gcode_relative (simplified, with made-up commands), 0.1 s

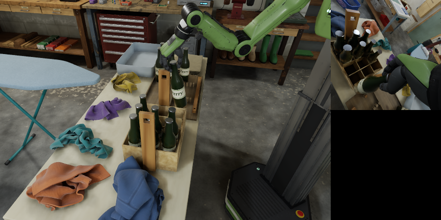R 582 -294 333, -27 -13 -95, 95 -22 -23, 21, tips 16 28 124, 23 64 126, 7 63 125, -10 44 56. Base. Camera 966 481 773, -32 -72 -61, -92 40 1

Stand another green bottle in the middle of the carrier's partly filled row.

G91 G1 X13.9 Y10.3 Z-1.5 A-0.2 B-1.7 C3.1 S6.0
